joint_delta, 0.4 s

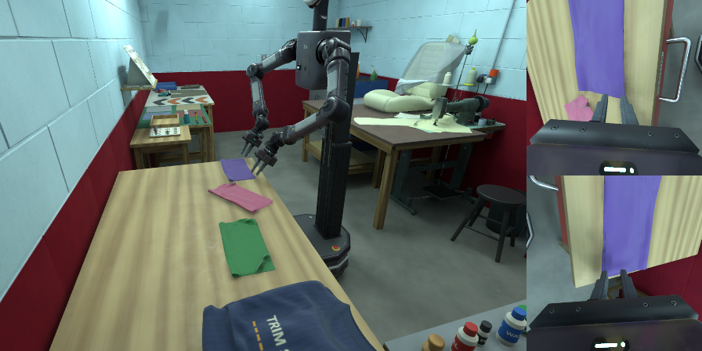R joints 60 37 -127 97 3 -50 20, 429 -134 842, 57 7 -82, 81 11 58, 22. L joints 23 44 -82 96 8 -46 -19, 431 136 840, 57 -8 -82, -81 12 -57, 22. Torso joints 911. Base. Camera 788 1480 1463, -26 -87 -42, -96 29 0

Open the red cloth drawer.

R516538512574483458498500 L494535508575503454503500 B500500500
